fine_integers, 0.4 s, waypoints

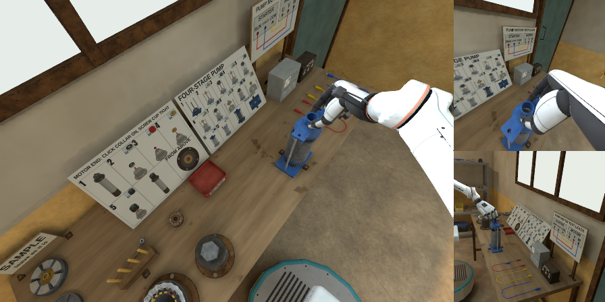R 482 -449 286, 41 13 -90, 38 -92 4, 20, tips 20 38 176, 21 94 178, 9 64 89, -15 61 80, -32 59 72. Base. Camera 369 36 802, 40 -35 -84, -75 -66 -8
48166,-44899,28618,-29596,-6037,-6824,1970,1997,3794,17622,2100,9408,17786,941,6380,8862,-1479,6092,7951,-3169,5902,7196,0,0,0

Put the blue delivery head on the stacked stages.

48150,-44896,27720,-29601,-6060,-6821,497,2396,6950,16638,2586,6345,16765,940,6389,8867,-1470,6094,7918,-3103,5904,7177,7,7,0
